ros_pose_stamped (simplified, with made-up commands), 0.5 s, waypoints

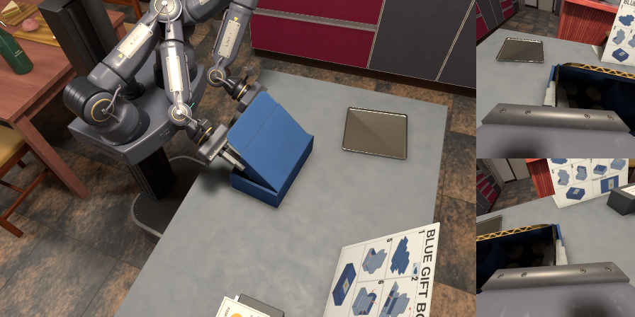R 487 -114 974, 89 -5 -46, -11 -99 -9, 2. L 493 100 973, 89 1 -45, 6 -99 9, 2. Base. Camera 830 -576 1759, -37 48 -79, 86 50 -10
right_pose: {position: {x: 0.4874, y: -0.1138, z: 0.9742}, orientation: {x: -0.851, y: 0.068, z: -0.521, w: 0.010}}
right_gripper: {position: 0.0018}
left_pose: {position: {x: 0.4932, y: 0.0999, z: 0.9727}, orientation: {x: 0.850, y: 0.048, z: 0.524, w: 0.025}}
left_gripper: {position: 0.0018}
base: {forward: 0.0000, left: 0.0000, turn_left: 0.000}

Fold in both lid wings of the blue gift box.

right_pose: {position: {x: 0.4877, y: -0.1143, z: 0.9732}, orientation: {x: -0.850, y: 0.071, z: -0.522, w: 0.009}}
right_gripper: {position: 0.0003}
left_pose: {position: {x: 0.4920, y: 0.1027, z: 0.9730}, orientation: {x: 0.852, y: 0.030, z: 0.523, w: 0.021}}
left_gripper: {position: 0.0218}
